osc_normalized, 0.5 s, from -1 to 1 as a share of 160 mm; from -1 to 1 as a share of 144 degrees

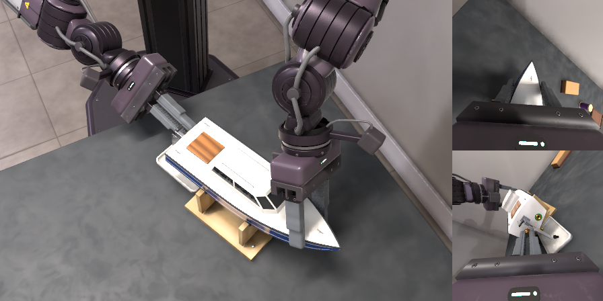R 464 266 70, 38 89 -27, 50 -44 -74, 8. L 586 497 99, 50 26 -82, 85 -35 40, 56. Camera 915 474 781, -51 -16 -85, -31 95 1

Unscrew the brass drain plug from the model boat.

[0.012, -0.011, -0.008, -0.118, -0.277, 0.084, 0.59, 0.000, -0.001, 0.000, 0.000, 0.000, 0.000, 0.10]
